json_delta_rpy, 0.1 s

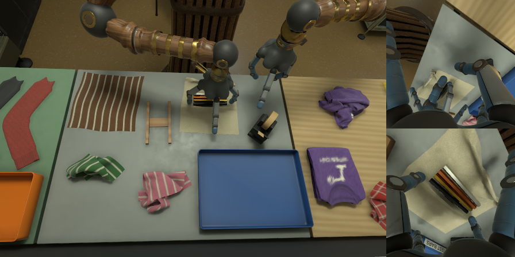R 453 7 34, 0 0 -100, -5 100 0, 161, tips 0 -90 179, 146 0 158, 0 90 179, -145 0 159. L 389 208 128, 0 0 -100, 26 97 0, 34, tips 0 27 179, 146 0 158, 0 -27 179, -144 0 159. Base. Camera 890 -125 800, -37 7 -93, 1 100 7

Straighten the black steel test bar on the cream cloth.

{"right": {"position": {"x": 0.4, "y": 0.7, "z": -3.7}, "rotation": {"roll": -0.1, "pitch": 0.1, "yaw": -0.2}, "grip": 0.83}}
